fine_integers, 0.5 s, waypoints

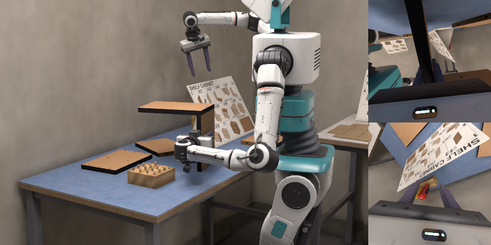R 508 -418 312, -8 -37 -93, 81 52 -28, 66. L 329 38 124, -2 -100 2, 100 -2 -1, 18. Base. Camera -289 1996 605, 34 -92 -21, -94 -34 0
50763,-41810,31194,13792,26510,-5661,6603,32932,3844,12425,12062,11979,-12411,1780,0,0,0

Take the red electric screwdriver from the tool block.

54719,-52223,26747,19777,20071,-5867,6603,32963,3864,12347,12291,11995,-12177,0,-9,-1,0
